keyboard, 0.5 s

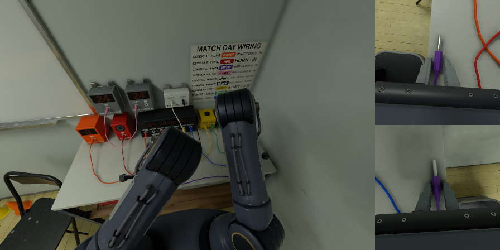R 341 710 327, 42 90 6, 15 0 -99, 21. L -247 710 231, -42 91 -7, -16 0 99, 21. Base. Camera 725, 0 72 69, 100 0 0

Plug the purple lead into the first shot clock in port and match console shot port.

R> x21 L> w1 x21
